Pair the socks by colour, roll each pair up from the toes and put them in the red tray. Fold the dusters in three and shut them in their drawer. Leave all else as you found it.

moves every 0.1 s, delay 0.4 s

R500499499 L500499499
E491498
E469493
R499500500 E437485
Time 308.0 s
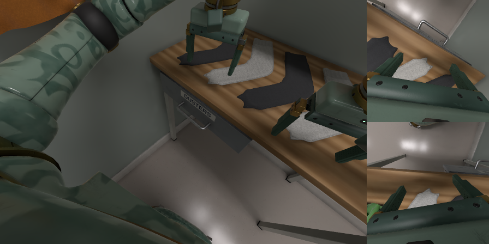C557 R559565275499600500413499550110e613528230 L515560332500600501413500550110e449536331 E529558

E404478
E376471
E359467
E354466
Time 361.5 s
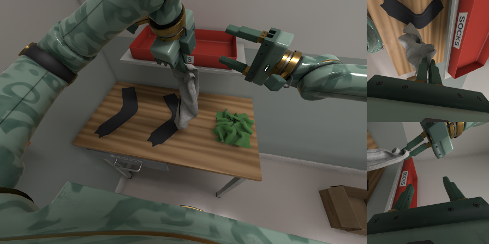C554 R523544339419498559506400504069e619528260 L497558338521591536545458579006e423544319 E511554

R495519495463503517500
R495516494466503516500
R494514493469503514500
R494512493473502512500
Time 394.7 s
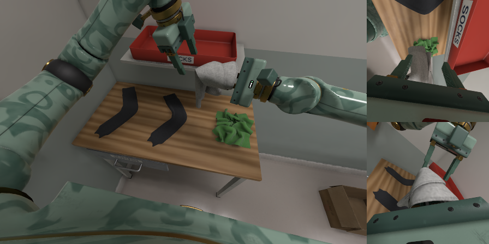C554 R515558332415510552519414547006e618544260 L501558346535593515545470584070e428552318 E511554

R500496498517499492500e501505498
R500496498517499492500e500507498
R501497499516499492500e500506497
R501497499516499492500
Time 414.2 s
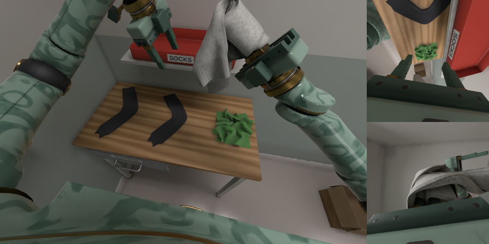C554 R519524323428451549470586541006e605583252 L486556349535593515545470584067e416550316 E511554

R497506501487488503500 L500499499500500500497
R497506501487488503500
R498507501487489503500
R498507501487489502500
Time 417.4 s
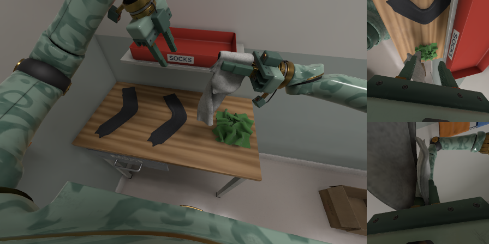C554 R522547327402484510491491401006e616541264 L486556349535593514545470584051e416550316 E511554

R508504500482495497500
R508504500482496497500
R508504499482496497500
R510504499482496497500
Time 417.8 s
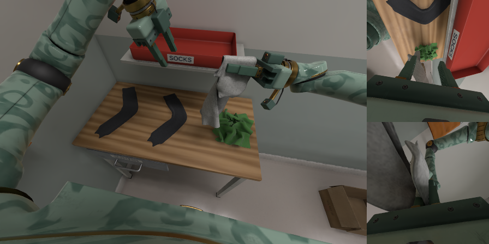C554 R526549327401489506498465406006e616537265 L486556349535593514545470584048e416550316 E511554

R510503500481496497500 L500499499500500500497
R510503500481497497500
R510503500481497497500e498488501
R510502500482497497500
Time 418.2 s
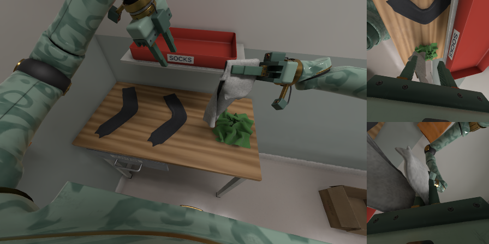C554 R529551327400493502502442419006e615534265 L486556349535593514545470584048e416550316 E511554

R509501499484498497500
R508501499485498497500
R507501499487498497500 L500500500500500500497
R506501499490499498500
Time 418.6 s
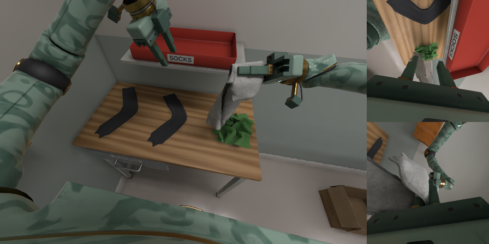C554 R534552327400497499503421439006e614529266 L486556349535593514545470584045e416550316 E511554

R505501500492499498500
L500499499
hold
hold
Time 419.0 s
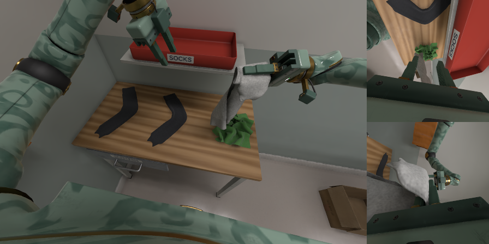C554 R537553327400500496502410456006e614527266 L486556349535593514545470584042e416550316 E511554

hold
hold
hold
R500499498
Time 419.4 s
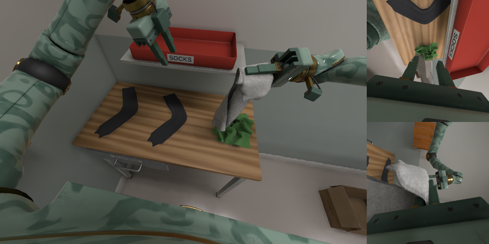C554 R538553327400501495501408461006e614527267 L486556349535593514545470584042e416550316 E511554

hold
hold
hold
hold
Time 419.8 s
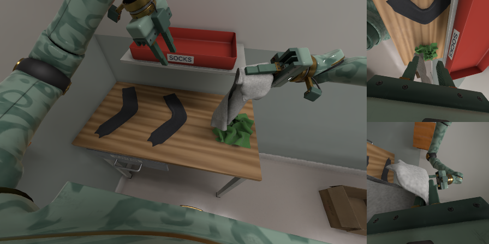C554 R538553327400500495501408461006e614527266 L486556349535593514545470584042e416550316 E511554

hold
hold
hold
hold
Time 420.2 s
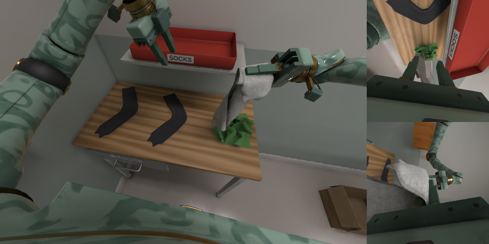C554 R538553327400500495501408461006e614526266 L486556349535593514545470584042e416550316 E511554

hold
hold
hold
hold
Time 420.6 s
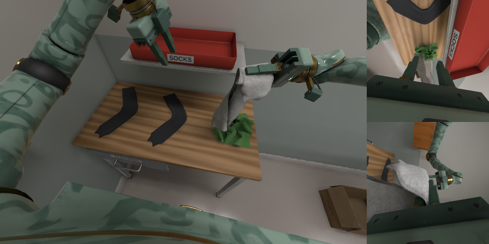C554 R538553327400500495501408461006e614526266 L486556349535593514545470584042e416550316 E511554

hold
hold
L500500498500499500500
L503501495497497498500
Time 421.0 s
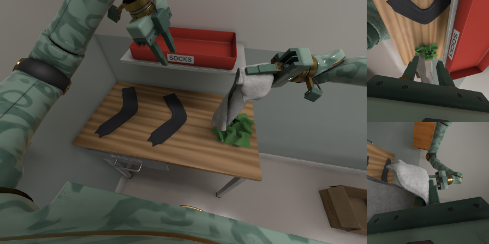C554 R538553327400500495501408461006e614526266 L486556349535593514545470584042e416550316 E511554

L507502490493493496500
L512504484488489494500
L516505478483485492500
L520505471478481490500
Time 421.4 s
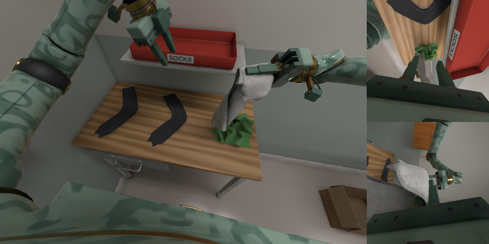C554 R538553327400500495501408461006e614526266 L487556348535593514543471585042e416550316 E511554

L523504466472477490500e495502498
L525502462466473490500e492500497
L527500459460470492500e492500497
L528497457454467494500e492502497
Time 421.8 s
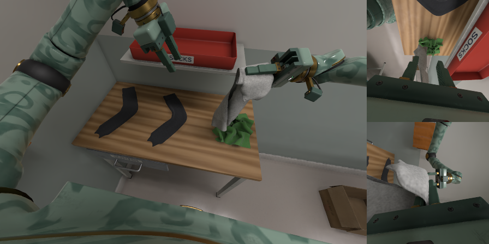C554 R538553327400500495502408461006e614526266 L493558339544590500522489597042e415551316 E511554

L528493457448465496500e491503496
L527490460444464499500e490503496
L525487465439464503500e490502496
L524484471435465505500e490503495
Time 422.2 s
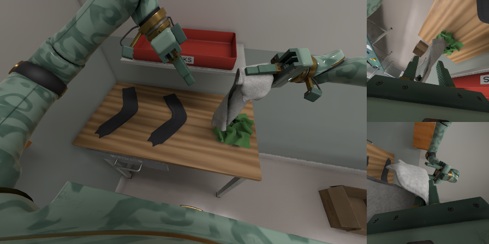C554 R538553327400500495501408461006e614527266 L504559322559577475481543588042e412551315 E511554

L522482479433466507500e488503494
L520484487431468509500e489503494
L517486496429471510500e490504495
L515489504430473510500e490503495
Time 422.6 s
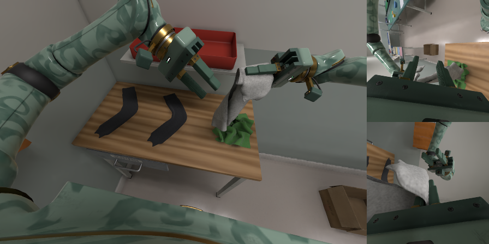C554 R538553327400500495501408461006e614526266 L515554308575548456449586507042e408552313 E511554

L512494510432475510500e491502495
L508499516435477509500e491503494
L505504519439479507500e491504494
L502507520444481505500e492503495
